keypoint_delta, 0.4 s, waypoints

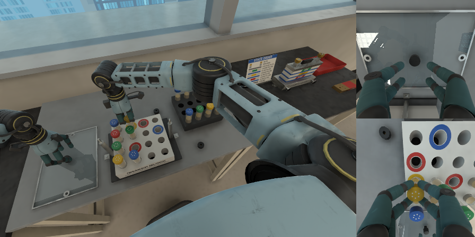R -213 490 359, 0 100 0, 34 0 -94, 6, tips 19 -10 130, 19 12 131, -19 12 130, -19 -12 130. L -452 542 222, 0 100 0, -32 0 95, 43, tips 19 29 131, 19 -30 131, -19 -30 131, -19 30 131. Base. Camera 609, 0 81 59, 100 0 0

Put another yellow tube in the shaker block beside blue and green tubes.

R500487501497499511505499488t499489500i500509500m500508500r500492500 L500500500499500505502500496t500500500i500500500m500500500r500500500 B500500500
